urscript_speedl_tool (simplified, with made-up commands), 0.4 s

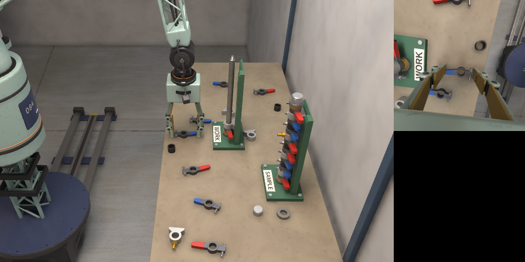R -51 952 1174, 0 100 0, -100 0 1, 88. Base. Camera 977, 0 63 78, 100 1 0

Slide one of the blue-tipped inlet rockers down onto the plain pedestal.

speedl(in_tool([0.000, -0.011, -0.123, -0.02, 0.00, 0.07]), a=5)
rq_move(136)
set_base([0.000, 0.000, 0.000])
